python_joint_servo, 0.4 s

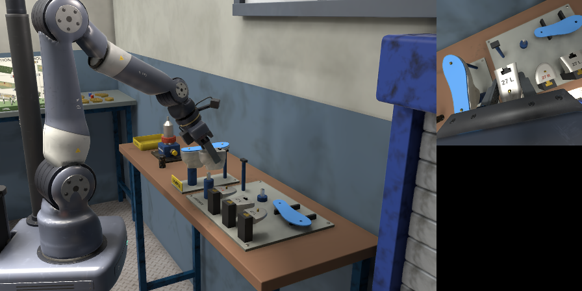R joints -37 9 110 -18 33 31, 413 219 997, 49 16 -86, 31 -95 1, 42. Torso joints 459. Base. Camera 367 -964 1389, 5 96 -29, 100 -5 0
arm.servo_j([-0.644, 0.155, 1.922, -0.314, 0.575, 0.546])
arm.gripper.move(0.042)
torso.move(0.459)
base.move(0.000, 0.000, 0.000)

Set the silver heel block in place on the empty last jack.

arm.servo_j([-0.662, 0.143, 1.938, -0.325, 0.576, 0.572])
arm.gripper.move(0.032)
